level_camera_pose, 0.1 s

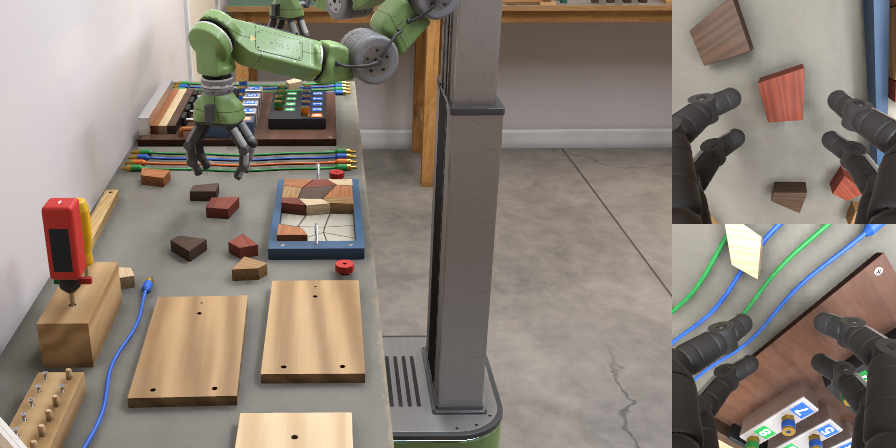R -135 553 2481, 0 100 0, 76 0 -65, 45, tips 19 -31 147, 18 30 147, -18 30 147, -18 -30 146. L -220 588 1632, 0 100 0, 96 0 -29, 65, tips 19 40 146, 18 -41 147, -18 -41 147, -18 41 147. Base. Camera 679, 0 40 92, 100 0 0
R466638870500600500576500435045t500500500i500500500m500500500r500500500 L445647658500600500596500471065t500500500i500500500m500500500r500500500 B500500500

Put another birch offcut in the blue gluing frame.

Rt500499500i500501500r500501500 B500460500
